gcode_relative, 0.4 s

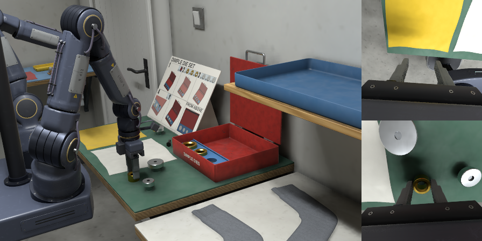R 311 -120 877, 0 0 -100, -1 -100 0, 37. L 282 342 1020, -1 -1 -100, 0 -100 1, 55. Base. Camera -162 -1421 1514, 43 84 -32, 88 -47 -6

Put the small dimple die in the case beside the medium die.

T1 G91 G1 X0.6 Y-0.3 Z16.6 A0.0 B0.0 C0.0 S27.4
T2 G91 G1 X0.4 Y0.2 Z-0.2
